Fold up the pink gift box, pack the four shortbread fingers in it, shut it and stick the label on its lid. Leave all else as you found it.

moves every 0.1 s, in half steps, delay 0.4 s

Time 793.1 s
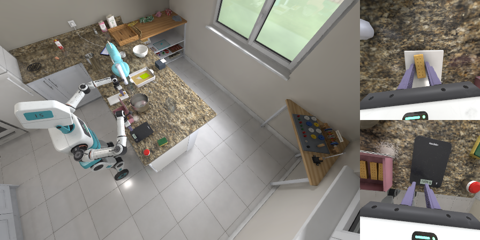C561 R379814399505600495561493421030e386759329 L321839532500600500564500424035e260765488

hold
L500500500500500500497
hold
hold
hold
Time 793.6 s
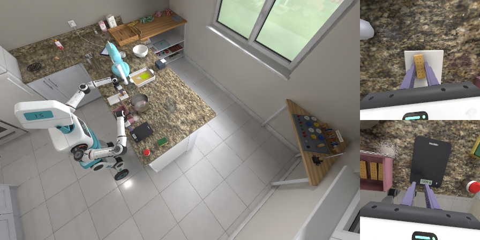C561 R379814399505600495561493421030e386759329 L321839532500600500564500424030e260765488

L500474500
L499446497
L493418483e475456501
L482408464e453446503
L467430436e428454509
L457464413500502500500e411472511
L450484399e411486509
L447486388e418492503
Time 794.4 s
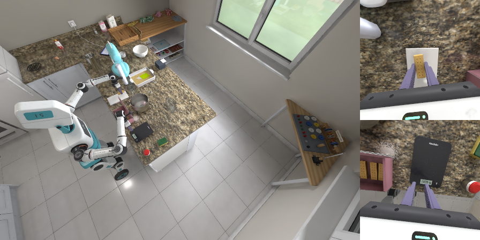C561 R379814399505600495561493421030e386759329 L320823528500600500564500424030e255756489

L458490378e442494500
L479492373497502501500e470494498
L510496373e511486496
L539498379e547480495
L566498388496502503500e583476491
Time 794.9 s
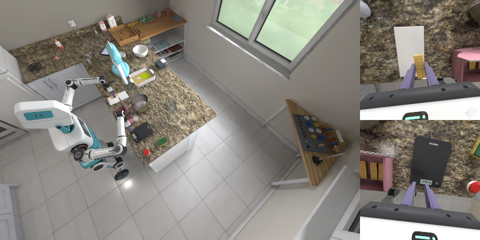C561 R379814399505600495561493421030e386759329 L307817497501600502564501423030e232752490

L585498402e605476483
L594508420e608486476
L592526437e600500474
L567528460e571506480
L530514484
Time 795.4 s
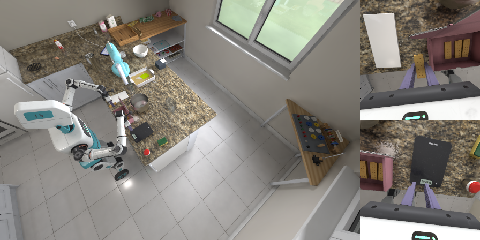C561 R379814399505600495561493421030e386759329 L320816469499600501563501422030e247746488

hold
hold
hold
hold
L500544500
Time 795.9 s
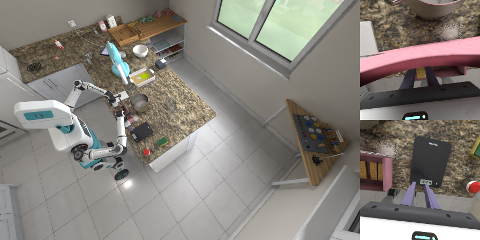C561 R379814399505600495561493421030e386759329 L334820460499600500563501422030e263746483

L501586498
L500594500
L500576500e509532505
L500550500e506516501
L500526500
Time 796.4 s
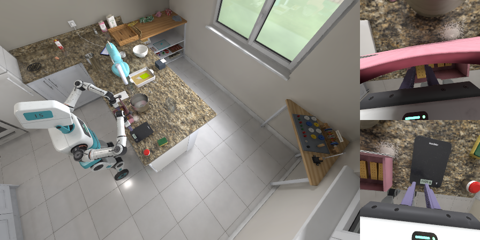C561 R379814399505600495561493421030e386759329 L334829460500600500563500422030e264750484

hold
hold
hold
L500500500
L500500500500500500510
